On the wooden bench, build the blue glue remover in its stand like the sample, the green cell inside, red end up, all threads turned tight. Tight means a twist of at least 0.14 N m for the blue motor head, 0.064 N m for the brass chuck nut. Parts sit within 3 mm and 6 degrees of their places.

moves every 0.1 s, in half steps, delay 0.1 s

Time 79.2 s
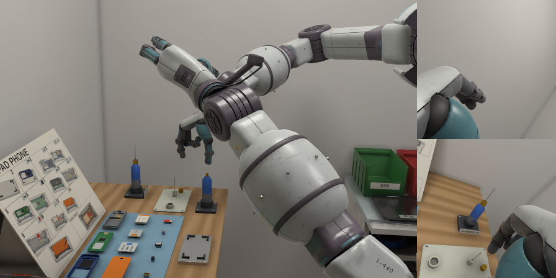C515 R486612621502600501415501552051t521509653i522604653m508554593e592528682 L483526518499500600591542501119t521514652i530370654m506370654e577604401

R446518546498428504500t502511484i503490483
R450528544497432507500t503510482i503491488
R455544538496442512500t502507488i502491494
R462556534496456517500t500507494i501491499e503512501
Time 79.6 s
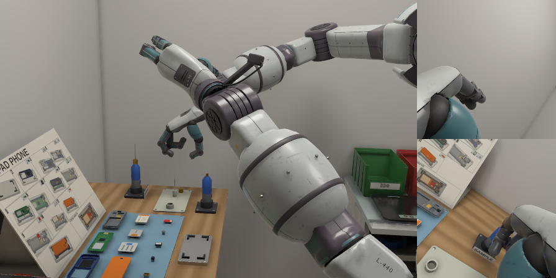C515 R475617631499600500400499502030t524523636i525591636m508554593e598527685 L483526518499500600591542501119t521514652i530370654m506370654e576604401

R476554525496468517500t499508498i500495500e499512498
R483538518497478514500t500509500i501495500e499512498
R492520510498488508500t500507500e499508498
Rt500502500i500497500e500504500
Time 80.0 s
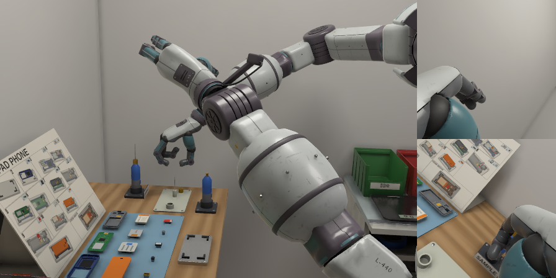C515 R469627635490599497402489481017t524532633i526583635m508554593e598529684 L483526518499500600590543501119t521514652i530370654m506370654e576604401

Rt500501500
Rt500501500
Rt500499500i500498500m500500499
Rt501502498i501495498m500500498
R500504500t500501500i500500499m501500500
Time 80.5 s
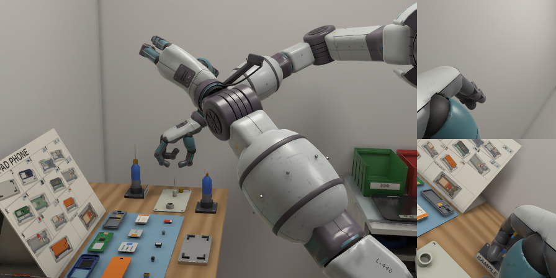C515 R469627635489599497403488480013t524534633i526581635m508554593e598530684 L483526518499500600591543501119t521514652i530370654m506370654e576604401

R500528500t500502500i500501500m500500501
R501554502m500500501
R502564503502500499500
R498554501
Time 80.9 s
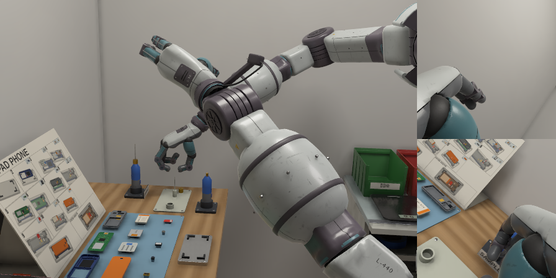C515 R470633636489599497403489480011t524535633i526580635m508554593e597533683 L483526518499500600591542501119t521514652i530370654m506370654e576604401

R498540501e490516492
R502528499e494512494
R500512500e499506498
R502506499e500504500
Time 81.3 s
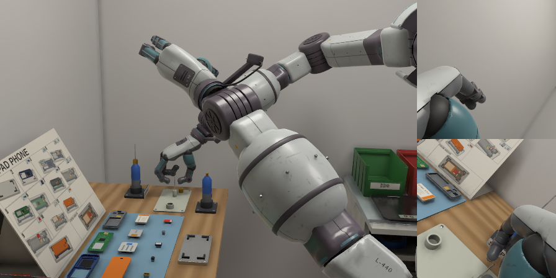C515 R469642636489599498403489480011t524536633i526580635m508554593e594537682 L483526518499500600590543501119t521514652i530370654m506370654e576604401

Re500500500
hold
hold
hold
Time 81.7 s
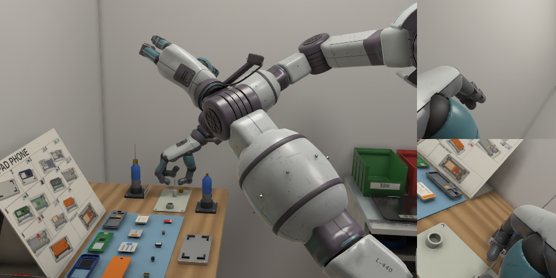C515 R469643636489599498403489480011t524536633i526580635m508554593e594537682 L483526518499500600590543501119t521514652i530370654m506370654e576604401

Rt500501500i500499500
Rt500505500i500495500
R501500502
Ri501495500
Rt500502500i501495500
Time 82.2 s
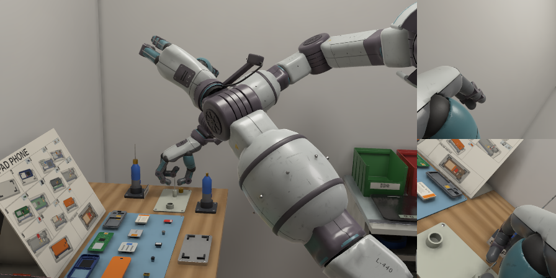C515 R470643636489599498403489480006t524539633i526577635m508554593e594537682 L483526518499500600591542501119t521514652i530370654m506370654e577604401

Ri501495500
Rt500502500i500495500
Rt500503500i500495500
Rt500504500i500495500
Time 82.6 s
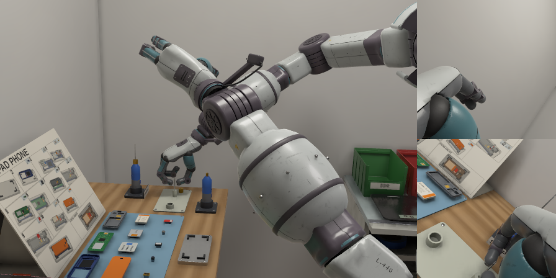C515 R470643636489599498403489480001t524542633i527571635m508554593e594537682 L483526518499500600591542501119t521514652i530370654m506370654e577604401

Rt500504500i501495500
Rt500504500
Rt500504500
Rt500500499i500499499
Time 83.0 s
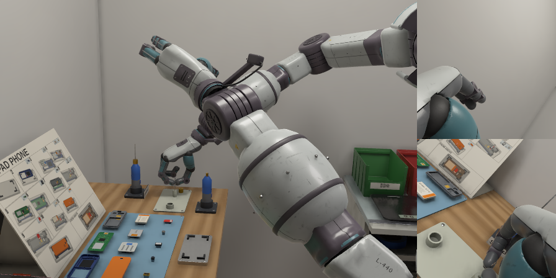C515 R470643636489599498403489480000t524546633i528566636m508554593e594537682 L483526518499500600591542501119t521514652i530370654m506370654e577604401

Rt500502498i500496498m500500497
Rt501505496i501494496m500499496
Rt501506497
Rt501506497i501494497m500500496
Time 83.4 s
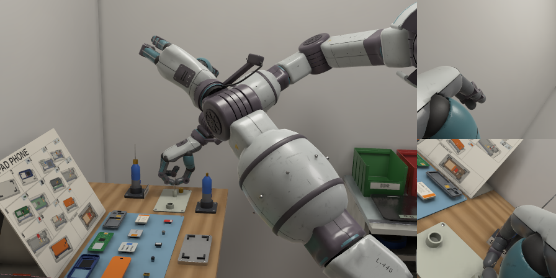C515 R470643636489599498403489480000t524546633i528565635m508554591e594537682 L483526518499500600591542501119t521514652i530370654m506370654e577604401

Rt501506498m500500496
Rm500500496
Rm500500496
Rm500500496
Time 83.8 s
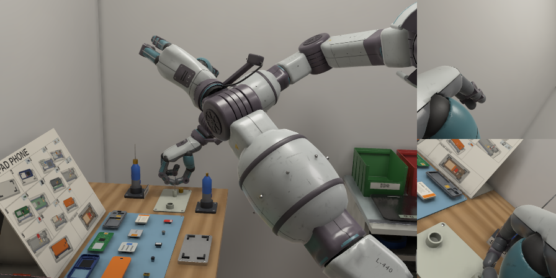C515 R470643636489599498403489480000t524547632i528564635m509554586e594537682 L483526518499500600591542501119t521514652i530370654m506370654e577604401

hold
Rm500500496
hold
R500494500
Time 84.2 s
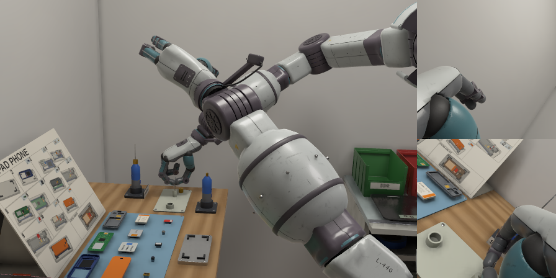C515 R470643636489599498403489480000t524547632i528564635m509554582e594537682 L483526518499500600591542501119t521514652i530370654m506370654e577604401

R500486500m500502499
R500478500
R500474500
R500472500
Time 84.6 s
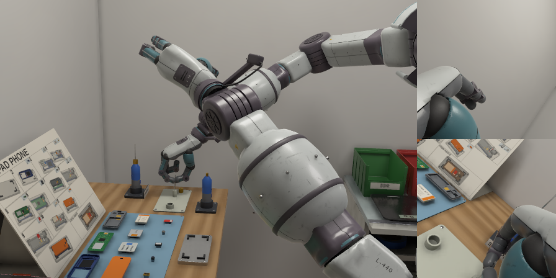C515 R470640636489599498403489480000t524547632i528564635m509555579e595536682 L483526518499500600591543501119t521514652i530370654m506370654e577604401

R500470500
R500464500
R500458500
R499450498e509474506
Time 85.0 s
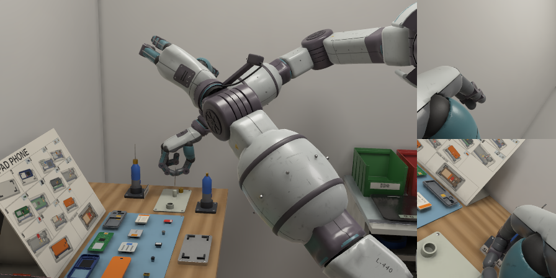C515 R470634636489599498403489480000t524547632i528564635m509556579e597533683 L483526518499500600591542501119t521514652i530370654m506370654e577604401

R502444499e510470508
R502432499e515468509
R507428493e521472510
R518424484e529472512
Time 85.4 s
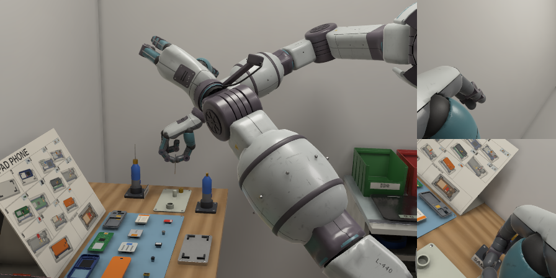C515 R470622636489599498403489480000t524547632i528564635m509556579e600527685 L483526518499500600591542501119t521514652i530370654m506370654e576604401

R538440471e535480513
R551460458500500500500e536490512
R559480451e536498512
R564492447e533502510
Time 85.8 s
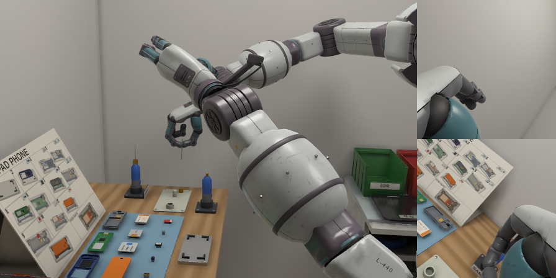C515 R477608630489599498403488480000t524547632i528564635m509556579e607523688 L483526518499500600590543501119t521514652i530370654m506370654e577604401

R565500449e530504509
R559498451
R556502454
R541506467
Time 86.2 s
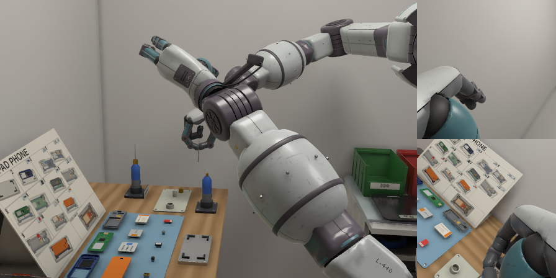C515 R491607619488599498403488480000t524547632i528564635m509556579e614524690 L483526518499500600591542501119t521514652i530370654m506370654e576604401

R525516479
R510512489
R502506496
hold
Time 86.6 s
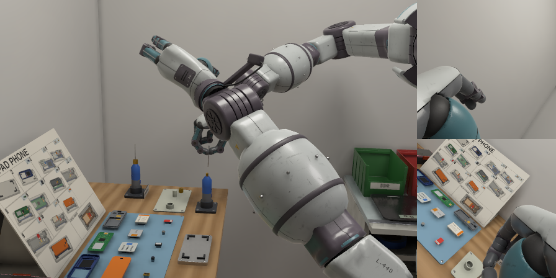C515 R497609614489599498403488480000t524547632i528564635m509556579e616525690 L483526518499500600591542501119t521514652i530370654m506370654e576604401

hold
hold
R500506500
R498514501
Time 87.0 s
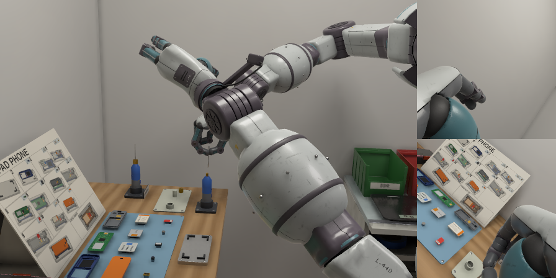C515 R497609613489599498403489480000t524547632i528564635m509556579e616525690 L483526518499500600591543501119t521514652i530370654m506370654e576604401

R498518501
R498514501
R501508502
hold
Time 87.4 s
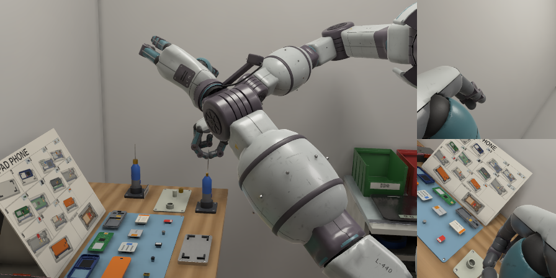C515 R497613613489599498403489480000t524547632i528564635m509556579e615527690 L483526518499500600591542501119t521514652i530370654m506370654e576604401

hold
hold
hold
R497502499
R497504499
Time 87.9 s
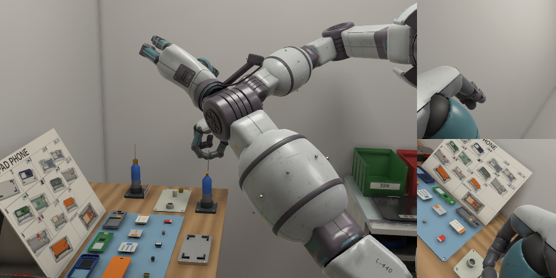C515 R497613614489599498403489480000t524547632i528564635m509556579e615527690 L483526518499500600591542501119t521514652i530370654m506370654e576604401

R498506501
R500508500
R500510500
R500508500
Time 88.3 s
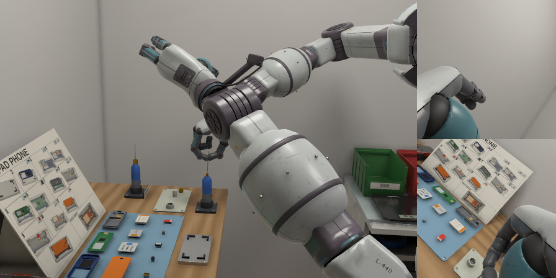C515 R497614614489599498403489480000t524547632i528564635m509556579e614527690 L483526518499500600591542501119t521514652i530370654m506370654e576604401

R500508500
R500508500
R500508500
R499506498
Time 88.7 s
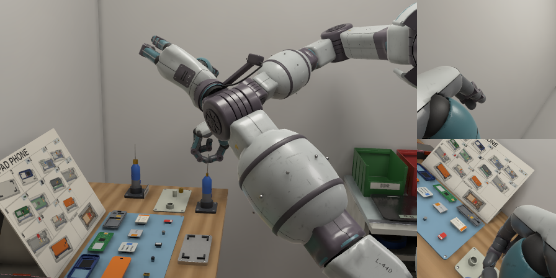C515 R497616614489599498403489480000t524547632i528564635m509556579e614528690 L483526518499500600591542501119t521514652i530370654m506370654e576604401

hold
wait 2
Rt501503499i500497499
Rt500500499i500499500
Rt500499500i500501500
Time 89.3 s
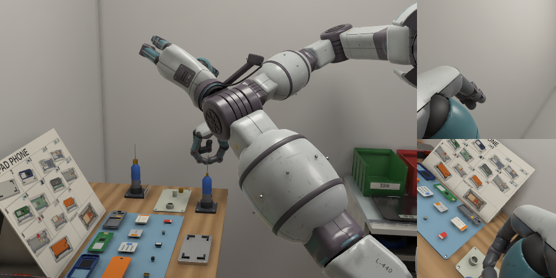C515 R497617614489599498403489480000t524547633i528564635m509556579e614528690 L483526518499500600591543501119t521514652i530370654m506370654e576604401

hold
Rt500499500i500501500
Rt500499500i500501500
Rt500495500i499506500m500500501
Rt501491501i499512499m500499506
Rt501494501i499509500m500500507
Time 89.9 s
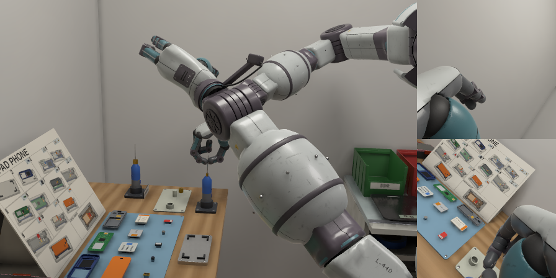C515 R497617614489599498403489480000t523544633i528567635m509556579e614528690 L483526518499500600591542501119t521514652i530370654m506370654e576604401

Rt500498500m500500507
Rt500502500m500500507
Rm500499506
Rt500502500m500499505
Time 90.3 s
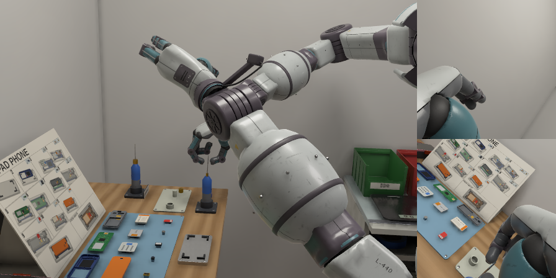C515 R497617614489599498403489480007t524539633i527576635m509555588e614528690 L483526518499500600591542501119t521514652i530370654m506370654e576604401

hold
hold
hold
R500492500
R500476500
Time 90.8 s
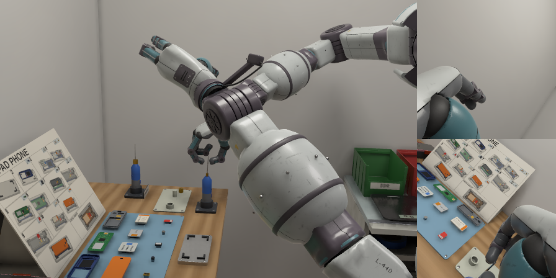C515 R497617614489599498403489480004t524541633i527576635m509554593e614528690 L483526518499500600591542501119t521514652i530370654m506370654e576604401

R500462500499502498500e504480502
R500452500500506496500e501476502
R498446501502514492500e496478500
R497448499501520487500e483480496
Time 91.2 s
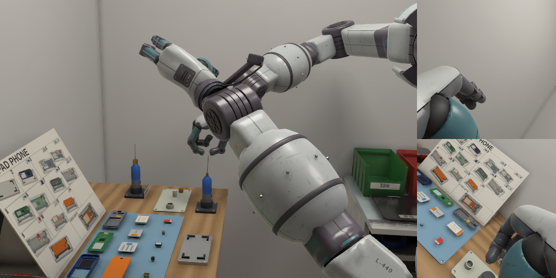C515 R497608614491600498402491483004t524541633i527576635m509554593e615525690 L483526518499500600590543501119t521514652i530370654m506370654e576604401

R496454498501520487500e477480493
R497464499502516489500
R499474498502510492500
hold
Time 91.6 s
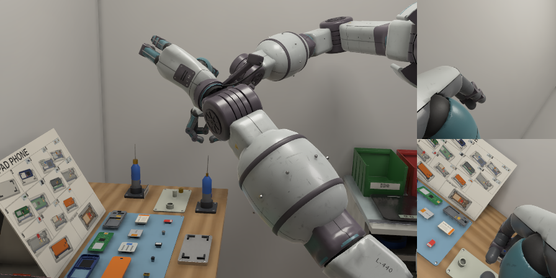C515 R497599614499600500400499497004t524541633i527576635m509554593e611521689 L483526518499500600591543501119t521514652i530370654m506370654e577604401

hold
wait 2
Rt500496505i499504506m500500505
Rt500482516i499521517m499507527
Rt501465520i502541519m498535552
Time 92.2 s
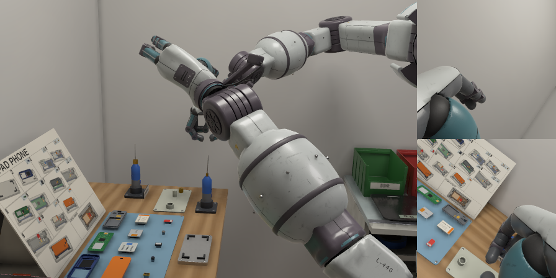C515 R497598613500600500400500497005t524540634i526577637m509554594e610520689 L483526518499500600591542501119t521514652i530370654m506370654e577604401

Rt498456514i506544512m497563554
Rt498463504i506531502m500562534
Rt497478498i506513498m504546510
Ri503505499m503522501
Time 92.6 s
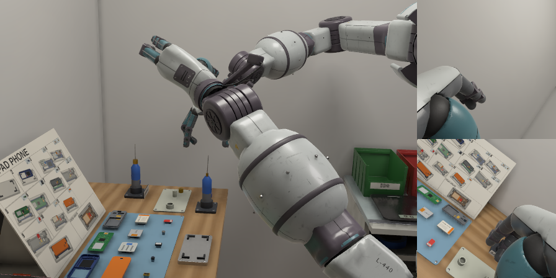C515 R497598613500600500400500497101t523495654i530625655m506609654e610520689 L483526518499500600591542501119t521514652i530370654m506370654e577604401

hold
Rm501503500
hold
hold
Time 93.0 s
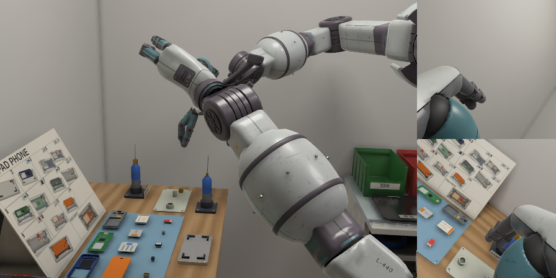C515 R497598613500600500400500497119t521487652i533628654m509630655e610520689 L483526518499500600591542501119t521514652i530370654m506370654e577604401

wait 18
R479506530t500508502i500497501m500498500
R459512562t500512502i500494501m500494500
R446520579t500514501i500491500m500491500
R442528584t500512500i501491499m500489500
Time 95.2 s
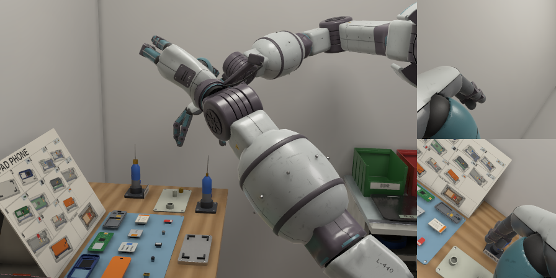C515 R491600622500600500400500497109t521495653i533623656m509626655e610521689 L483526518499500600591542501119t521514652i530370654m506370654e577604401

R445546581500502500500t500510500i501492499m500489500e482506495
R453564571t500510500i500491500m500489500e479512492
R464582554t500511500i500490500m500489500e476522492
R474596541t500511500i500489500m500489500e475530490
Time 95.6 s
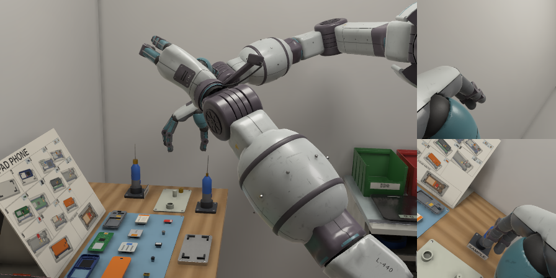C515 R480611638501600499400501498083t521508653i534612655m509613655e607523688 L483526518499500600590543501119t521514652i530370654m506370654e577604401

R484598527t500511500i500489500m500489500e474534488
R489582519t500509500i500489500m500489500e479530490
R493566512t500508500i500489500m500488500e483524492
R497548507t500508500i500489500m500488500
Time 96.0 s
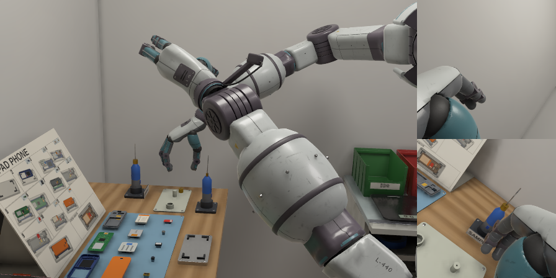C515 R476630644501600499400501498057t521521653i534598655m509599655e601529685 L483526518499500600591542501119t521514652i530370654m506370654e576604401

R498520504t500508500i500489500m500489500
Rt500509500i500490500m500489500
Rt500503500i500495500m500494500
R501502497t500503500i500496500m500496500
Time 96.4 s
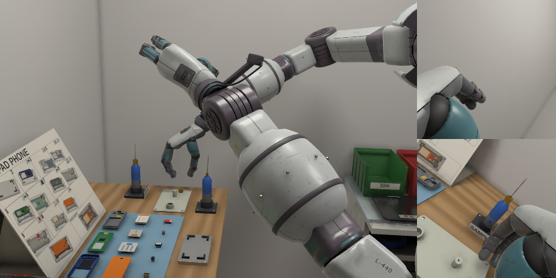C515 R476634645500600500400500498034t521530653i534585655m509585655e600531685 L483526518499500600591543501119t521514652i530370654m506370654e576604401

Rt500500499i500499500
Rt500505499i500497499m500497499
R500504500t500502500i500499500m500499500
R500524500t500503500i500498500m500498500
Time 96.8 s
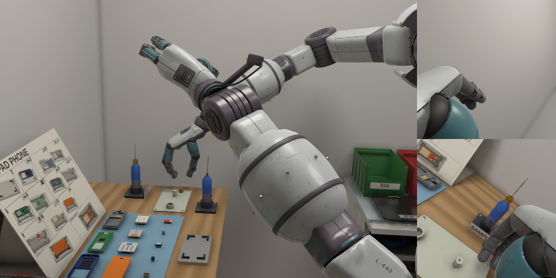C515 R476635645500600500400500498029t521533653i534582654m509582654e599532685 L483526518499500600591542501119t521514652i530370654m506370654e576604401

R500548500t500499500i500501500m500501500
R499554498t500500501
R500546500t500499500i500501500
R500532500
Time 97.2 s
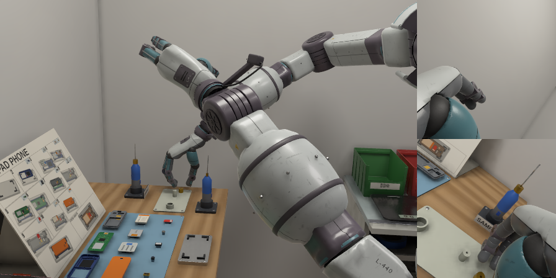C515 R476644644500600500400500498029t521533653i534582654m509582654e597535683 L483526518499500600591542501119t521514652i530370654m506370654e576604401

R500522500
R500512500
hold
Rt500501500
